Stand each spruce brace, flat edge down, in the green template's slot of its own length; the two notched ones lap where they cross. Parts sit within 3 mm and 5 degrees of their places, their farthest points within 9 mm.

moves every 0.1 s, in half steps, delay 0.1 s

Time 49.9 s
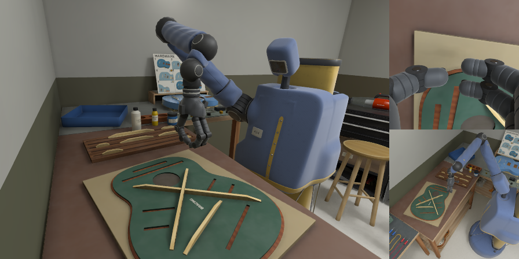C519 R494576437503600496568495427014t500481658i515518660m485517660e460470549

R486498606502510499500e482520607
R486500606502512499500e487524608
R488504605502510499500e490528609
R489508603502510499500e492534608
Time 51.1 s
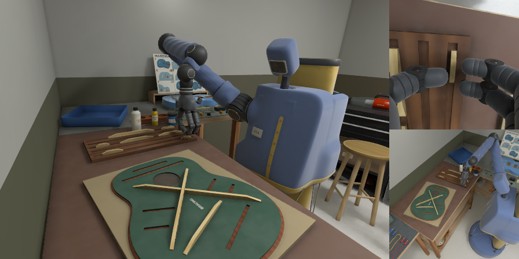C519 R489582479503600496557494418014t500481658i515518660m485517660e457483589

R502508499500502500500
R502518499500504500500
R502518499
R502512499
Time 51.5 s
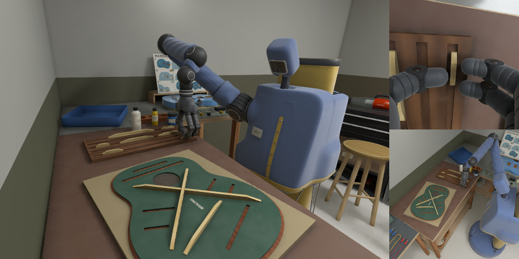C519 R488585479503600496555494417014t500481658i515518660m485517660e456484589

R503508501
R503508501
hold
hold
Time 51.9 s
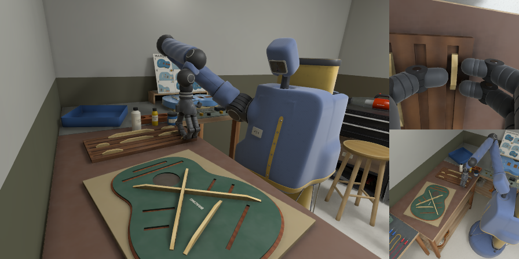C519 R488587479503600496555494417014t500481658i515518660m485517660e454485588

hold
Rt500505500i500495500m500495500
hold
Rt500505500i500495500m500495500
Rt500504500i500495500m500495500
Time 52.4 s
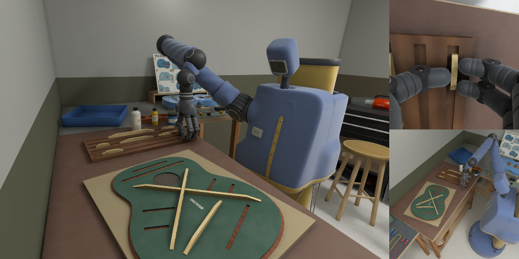C519 R488587479503600496555494417005t500485658i515514660m485513660e454485588

Rt500498500i500499500m500499500
Rt500501498i500497498m500498498
Rt500505496i500495496m500496497
Rt500508495i500494496m500494496
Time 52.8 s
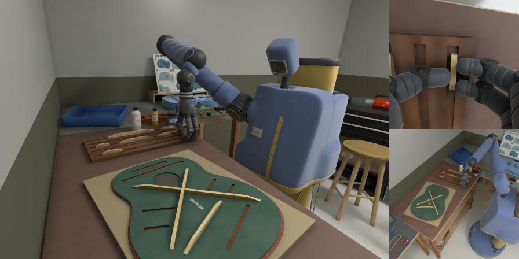C519 R488587479503600496555494417004t500485658i515512660m485512660e454485588

hold
Rt500507497i500494498
Rm500494498
hold
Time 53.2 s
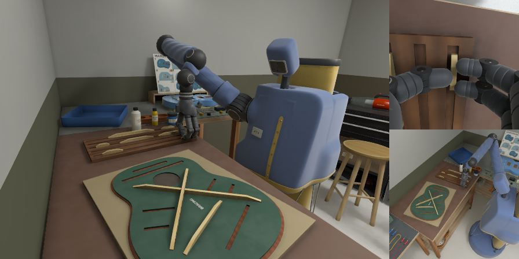C519 R488587479503600496555494417002t500487657i515511659m485511659e454485588

Rt500508496i500493497m500493497
R503492501
R503484501
R505470493500498500500
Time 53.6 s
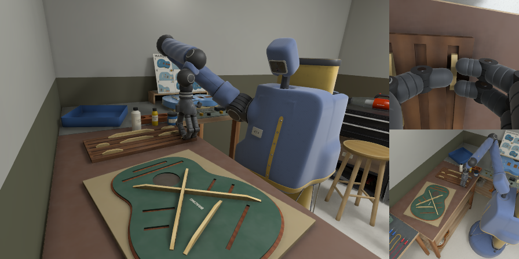C519 R488587480504600496555494417002t500487658i515511660m485511660e455485588

R511458478499496498500e515480489
R521454451501492497500e516466463
R532458422501488497500e512460427
R539470402501484497500e507464402
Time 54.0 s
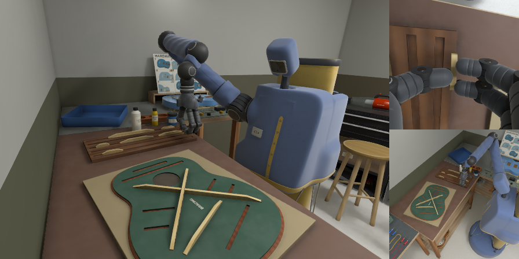C519 R491579473505600496558494419002t500487658i515511660m485511660e457480585

R544482395499482498500e506470393
R544490395499482498500e506478393
R544494395498482497500e508482392
R541498394498482497500e509488394
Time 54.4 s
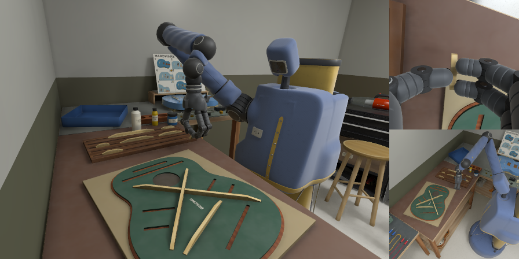C519 R499576451507600498568493427002t500487658i515511660m485511660e459472561

R543498393498480497500e512490395
R543498393498480497500e516494394
R543498393498482497500e521496394
R541498394499482498500e526498396
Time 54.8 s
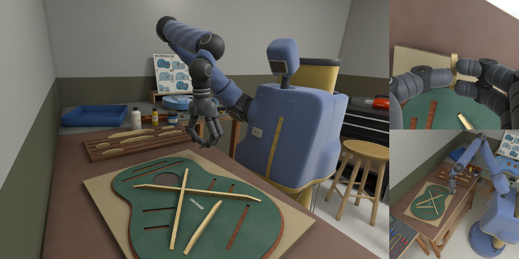C519 R508576428510599499577491437002t500487658i515511660m485511660e463468537

R543498393499482498500e531500395
R543498393498482497500e534502398
R543500393498482497500e538502400
R542506396499482498500e542506399
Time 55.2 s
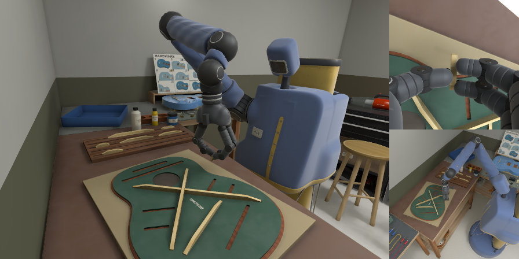C519 R517576403513599501586490449002t500487658i515511660m485511660e473467509

R542512396499482498500e546512398
R537518406499484498500e540518408
R529524426499486498500e529520426
R519526452497492499500e514520451
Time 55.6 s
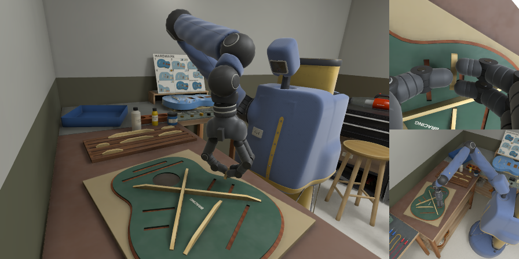C519 R523579385514599503590489459002t500487658i515511660m485511660e481469493

R511524478
R503516494
hold
hold
